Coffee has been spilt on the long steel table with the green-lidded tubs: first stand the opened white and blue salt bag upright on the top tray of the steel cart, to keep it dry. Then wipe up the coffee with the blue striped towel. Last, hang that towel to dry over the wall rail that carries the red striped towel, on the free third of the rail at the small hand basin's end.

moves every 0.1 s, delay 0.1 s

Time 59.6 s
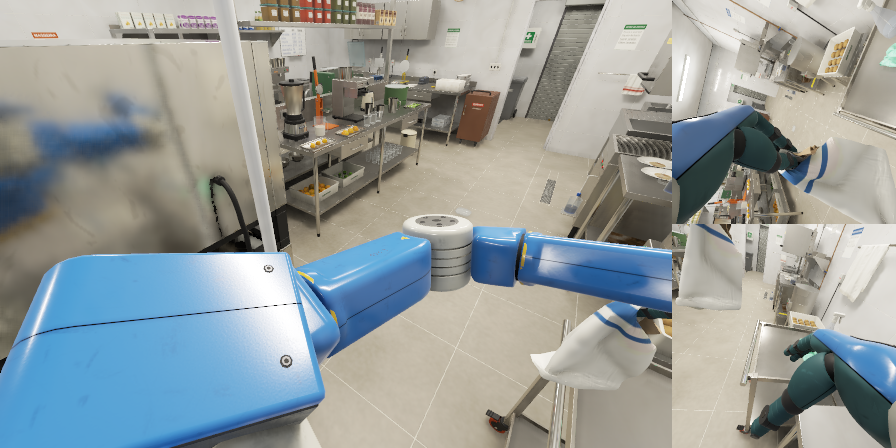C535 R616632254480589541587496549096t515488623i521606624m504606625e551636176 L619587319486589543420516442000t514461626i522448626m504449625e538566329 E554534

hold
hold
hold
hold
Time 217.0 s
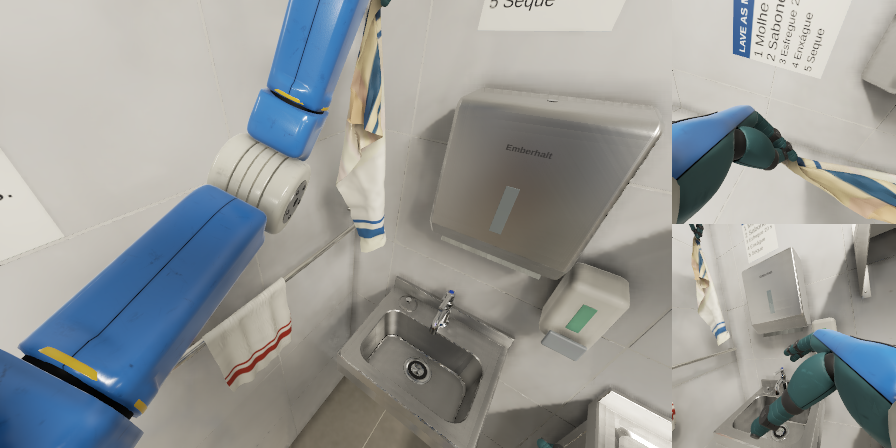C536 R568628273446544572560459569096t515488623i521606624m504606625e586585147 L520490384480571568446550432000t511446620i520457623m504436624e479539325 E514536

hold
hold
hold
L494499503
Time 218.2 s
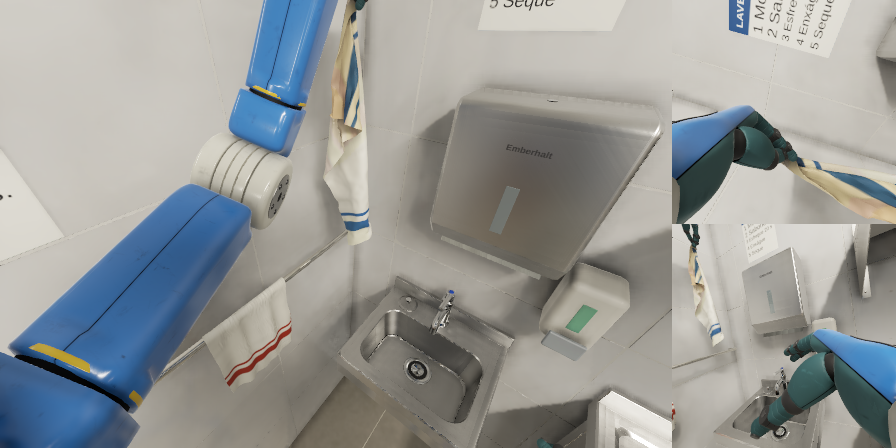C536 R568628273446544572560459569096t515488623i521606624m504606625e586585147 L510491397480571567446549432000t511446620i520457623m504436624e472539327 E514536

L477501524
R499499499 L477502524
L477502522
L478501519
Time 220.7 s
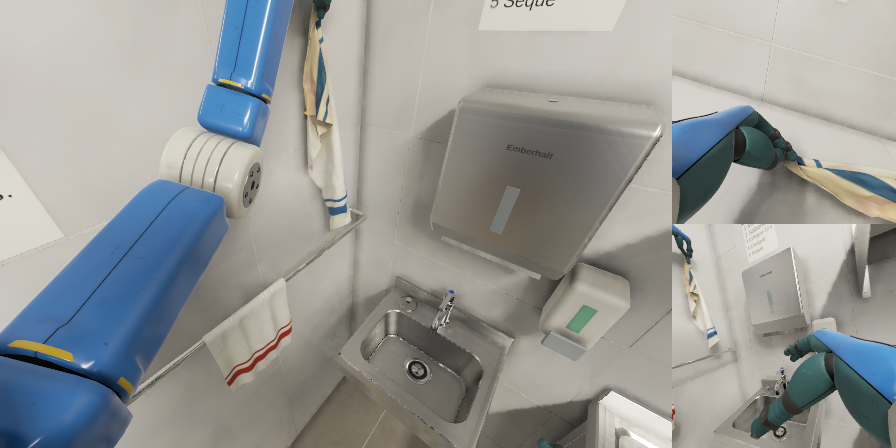C536 R568628273446544572560459569096t515488623i521606624m504606625e587585147 L495494416480571568446550432000t511446620i520457623m504436624e464538329 E514536

L507501511505500497500
L508501513506500497500
L509501514506500497500
L508501513506499497500
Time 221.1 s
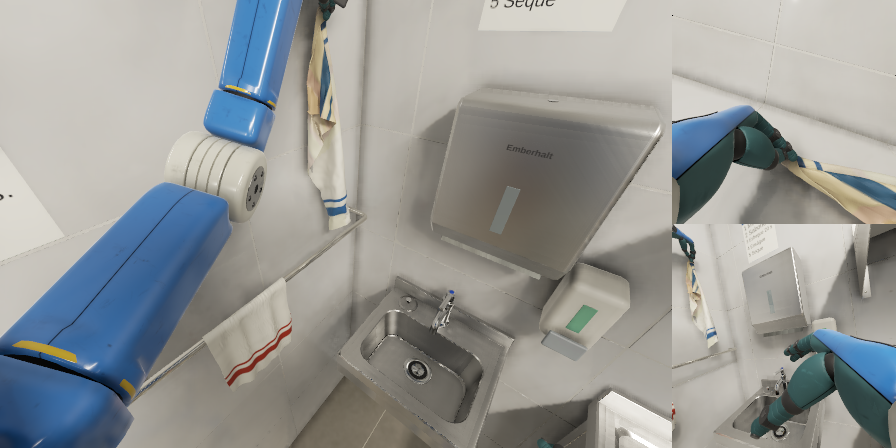C536 R568628273446544572560459569096t515488623i521606624m504606625e587585147 L498494421482567572448555435000t511446620i520457623m504436624e465539329 E514536

L506500511505499497500
L505500508504500497500
L502499504503500498500
hold
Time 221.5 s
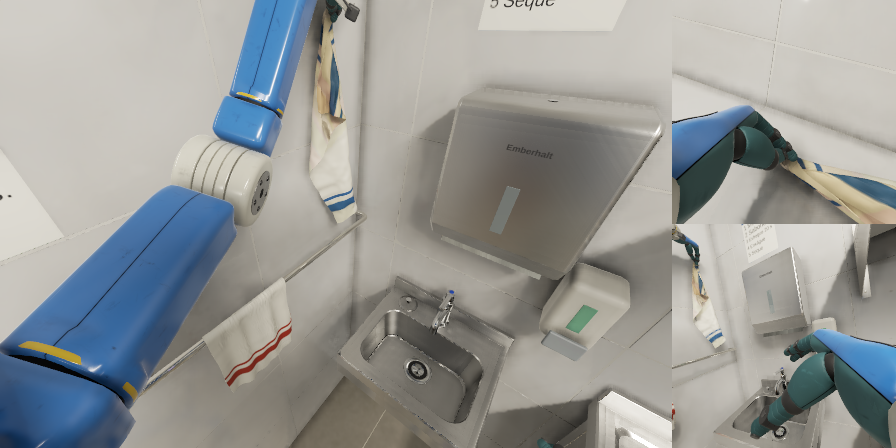C536 R568628273446544572560459569096t515488623i521606624m504606625e586585147 L501495426484563576451562439000t511446620i520457623m504436624e467540329 E514536

hold
hold
hold
hold
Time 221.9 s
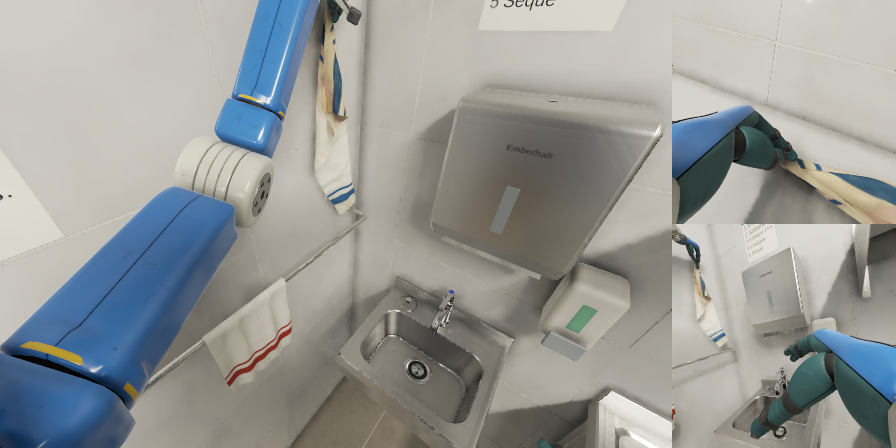C536 R568628273446544572560459569096t515488623i521606624m504606625e586585147 L501495427485562577451563439000t511446620i520457623m504436624e467541329 E514536

hold
hold
hold
hold
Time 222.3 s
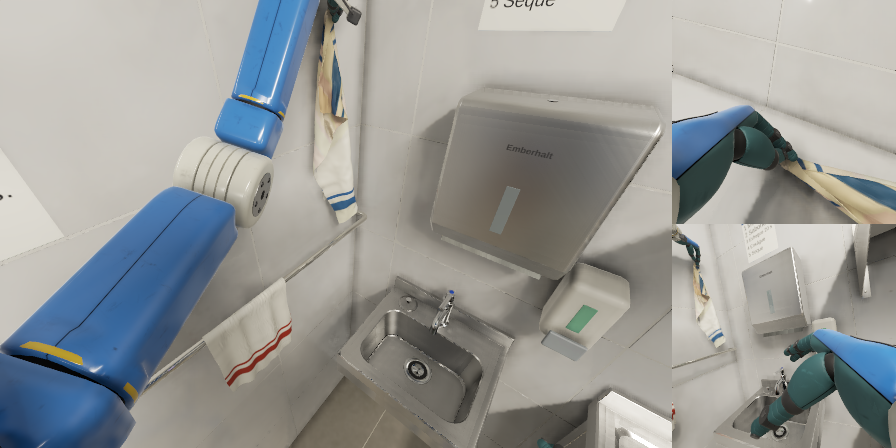C536 R568628273446544572560459569096t515488623i521606624m504606625e586585147 L501495426485562577451563439000t511446620i520457623m504436624e467541329 E514536

hold
hold
hold
hold
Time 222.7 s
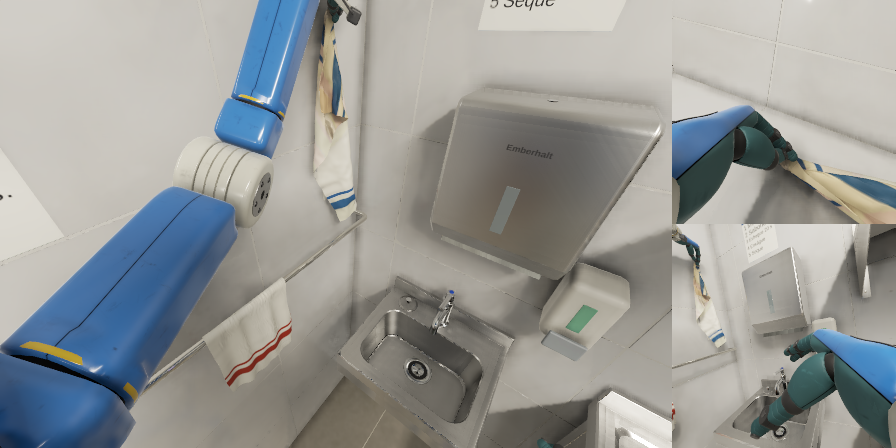C536 R568628273446544572560459569096t515488623i521606624m504606625e587585147 L501495426485562577451563439000t511446620i520457623m504436624e467541329 E514536

hold
hold
hold
hold
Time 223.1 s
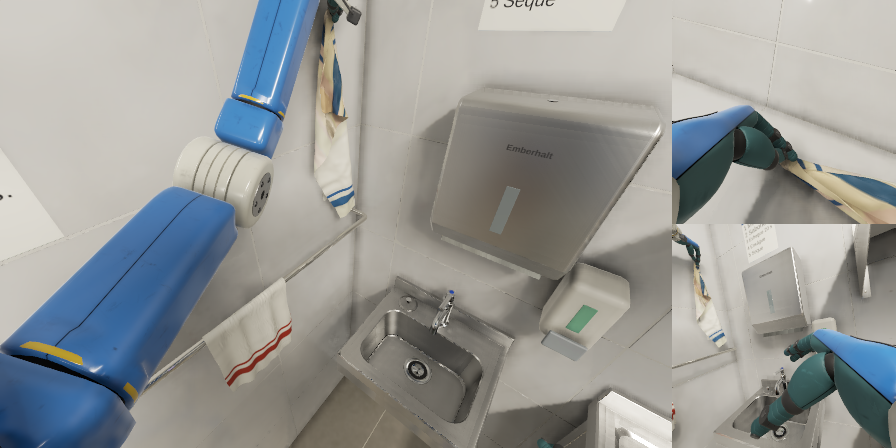C536 R568628273446544572560459569096t515488623i521606624m504606625e586585147 L501495426485562577451563439000t511446620i520457623m504436624e467540329 E514536

hold
hold
hold
hold
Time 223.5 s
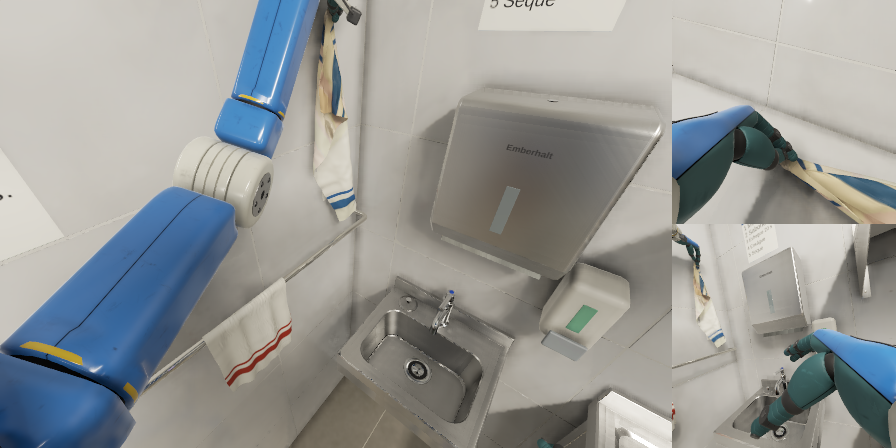C536 R568628273446544572560459569096t515488623i521606624m504606625e586585147 L501495426485562577451563439000t511446620i520457623m504436624e467540329 E514536

L501498494500497499500
L503497489501494497500
L505496483502491495500
L506496480502489495500
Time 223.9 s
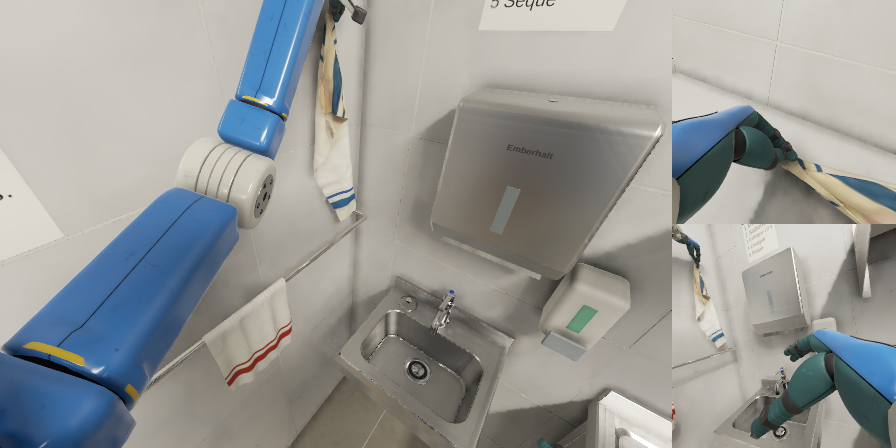C536 R568628273446544572560459569096t515488623i521606624m504606625e587585147 L502495425483562576455564438000t511446620i520457623m504436624e468541328 E514536

L507496477502487494500
L507496477502486493500
L504496478502485493500
L502496480502485493500
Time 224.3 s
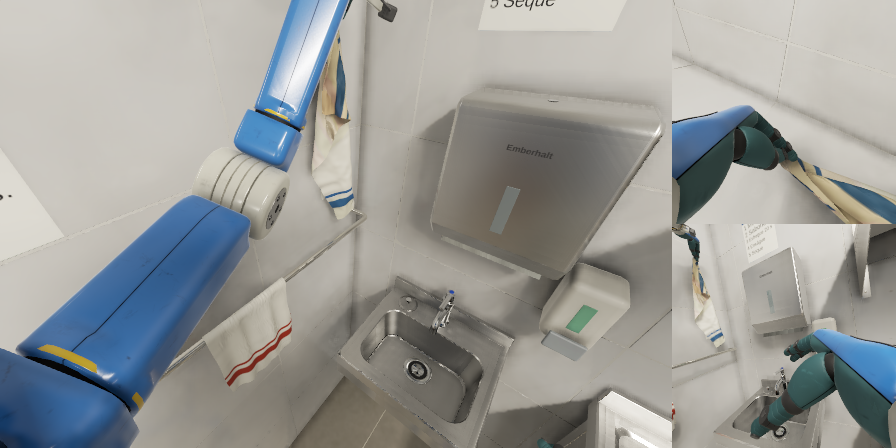C536 R568628273446544572560459569096t515488623i521606624m504606625e586585147 L505494417476562575471569433000t511446620i520457623m504436624e472544328 E514536

L499497483503486493500
L497497485503486493500
L494498487502486493500
L493498488502485493500
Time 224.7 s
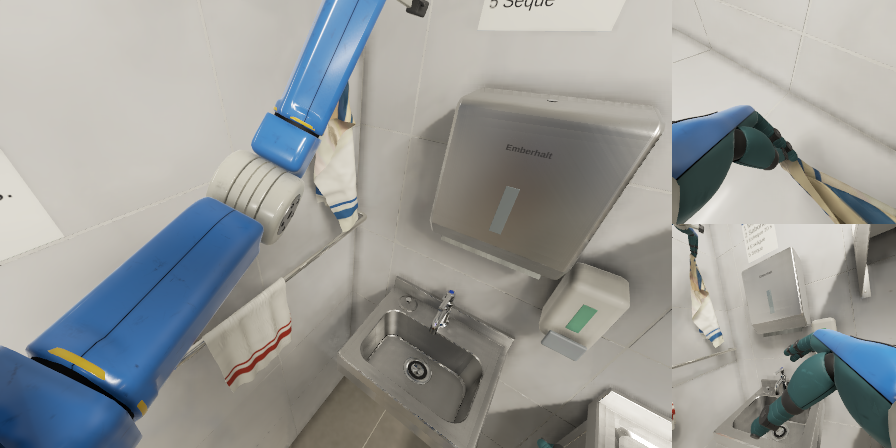C536 R568628273446544572560459569096t515488623i521606624m504606625e586585147 L505493410467562571492573432000t511446620i520457623m504436624e476545327 E514536

L492498488502485493500
L492498488502485493500
L493498488502486493500
L493499490502486493500
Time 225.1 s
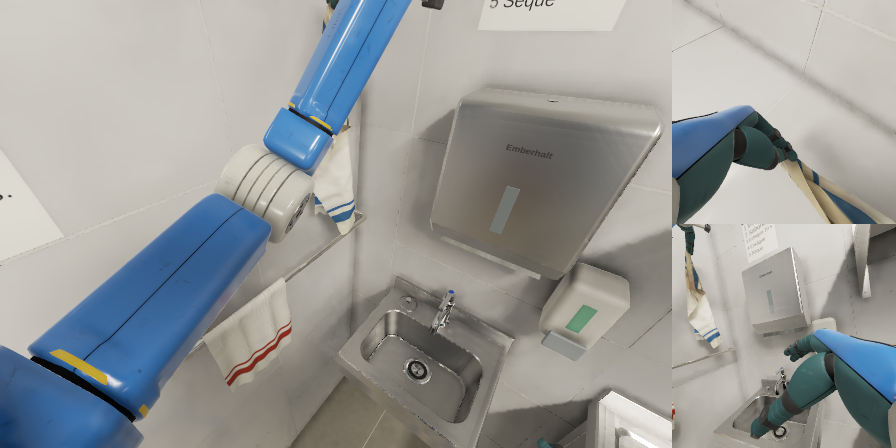C536 R568628273446544572560459569096t515488623i521606624m504606625e586585147 L503493406460564565512575435000t511446620i520457623m504436624e480542325 E514536

L492499494502486493500
L490499500502486494500
L488500510501491496500
L486502519
